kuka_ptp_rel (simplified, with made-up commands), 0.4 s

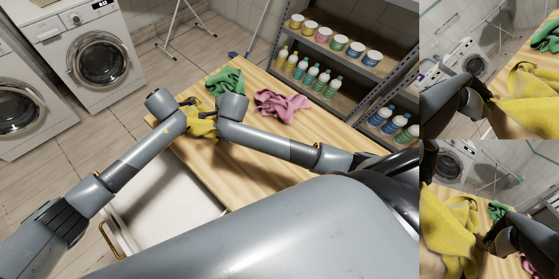R joints 5 43 -38 113 2 -71 70, 516 -232 868, 0 1 -100, 95 -32 0, 0, tips 16 43 123, 24 54 125, 6 53 124, -13 52 121. L joints 37 11 -59 80 2 -76 72, 588 -44 874, -1 0 -100, -100 -9 1, 0, tips 17 -44 121, 24 -56 124, 6 -55 123, -13 -51 121. Torso joints 745. Base. Head -22 60. Camera 112 -25 1483, 46 -19 -87, -37 -93 0

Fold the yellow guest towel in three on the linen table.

R: PTP_REL {A1 -1.15, A2 1.38, A3 1.21, A4 1.89, A5 1.22, A6 0.77, A7 -0.72}
R: SET_middle({middle_x 0.0, middle_y -1.5, middle_z -0.5})
L: PTP_REL {A1 0.25, A2 -0.03, A3 0.50, A4 1.23, A5 0.19, A6 -1.41, A7 -0.46}
